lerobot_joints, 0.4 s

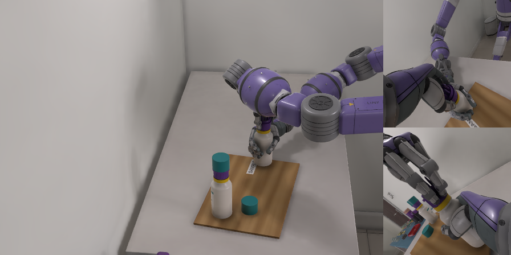R joints 84 36 -85 86 7 11 134, 553 52 81, -15 96 -24, 99 16 1, 12, tips 14 30 122, 21 63 123, 5 51 123, -12 58 118. L joints 113 20 -81 60 118 -83 -75, 557 16 160, 0 -1 -100, 40 92 -1, 35, tips 15 -20 125, 25 -70 125, 6 -71 125, -10 -43 56. Torso joints 400. Base. Camera 283 1551 1063, 27 -82 -51, -96 -29 -4
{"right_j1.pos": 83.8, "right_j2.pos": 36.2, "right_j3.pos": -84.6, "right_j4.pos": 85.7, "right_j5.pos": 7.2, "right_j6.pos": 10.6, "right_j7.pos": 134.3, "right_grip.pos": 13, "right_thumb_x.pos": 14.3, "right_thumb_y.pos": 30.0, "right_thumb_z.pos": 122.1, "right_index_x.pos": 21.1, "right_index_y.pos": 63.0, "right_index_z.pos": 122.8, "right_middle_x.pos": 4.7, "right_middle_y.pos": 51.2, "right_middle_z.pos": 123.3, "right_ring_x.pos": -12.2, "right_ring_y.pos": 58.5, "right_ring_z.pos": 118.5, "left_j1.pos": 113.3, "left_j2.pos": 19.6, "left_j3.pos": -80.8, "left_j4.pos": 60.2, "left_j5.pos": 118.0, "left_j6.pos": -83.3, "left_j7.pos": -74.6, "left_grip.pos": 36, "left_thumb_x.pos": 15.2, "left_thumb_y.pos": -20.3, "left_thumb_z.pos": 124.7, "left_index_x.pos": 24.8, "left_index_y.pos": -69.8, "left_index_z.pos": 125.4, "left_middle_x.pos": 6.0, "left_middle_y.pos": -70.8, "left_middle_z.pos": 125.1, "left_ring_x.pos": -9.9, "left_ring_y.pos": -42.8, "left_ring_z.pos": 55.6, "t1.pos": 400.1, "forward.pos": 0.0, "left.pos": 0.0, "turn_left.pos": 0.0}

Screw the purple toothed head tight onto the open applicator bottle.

{"right_j1.pos": 84.3, "right_j2.pos": 36.2, "right_j3.pos": -85.3, "right_j4.pos": 85.8, "right_j5.pos": 7.3, "right_j6.pos": 10.4, "right_j7.pos": 134.8, "right_grip.pos": 0, "right_thumb_x.pos": 16.3, "right_thumb_y.pos": 57.0, "right_thumb_z.pos": 113.1, "right_index_x.pos": 20.6, "right_index_y.pos": 54.0, "right_index_z.pos": 120.8, "right_middle_x.pos": 4.8, "right_middle_y.pos": 45.6, "right_middle_z.pos": 121.0, "right_ring_x.pos": -12.0, "right_ring_y.pos": 54.1, "right_ring_z.pos": 116.8, "left_j1.pos": 116.9, "left_j2.pos": 32.4, "left_j3.pos": -88.5, "left_j4.pos": 85.7, "left_j5.pos": 103.9, "left_j6.pos": -56.5, "left_j7.pos": -26.1, "left_grip.pos": 47, "left_thumb_x.pos": 16.0, "left_thumb_y.pos": -14.0, "left_thumb_z.pos": 123.7, "left_index_x.pos": 24.0, "left_index_y.pos": -78.7, "left_index_z.pos": 125.3, "left_middle_x.pos": 6.0, "left_middle_y.pos": -79.1, "left_middle_z.pos": 124.8, "left_ring_x.pos": -9.8, "left_ring_y.pos": -41.8, "left_ring_z.pos": 57.5, "t1.pos": 400.0, "forward.pos": 0.0, "left.pos": 0.1, "turn_left.pos": 0.0}
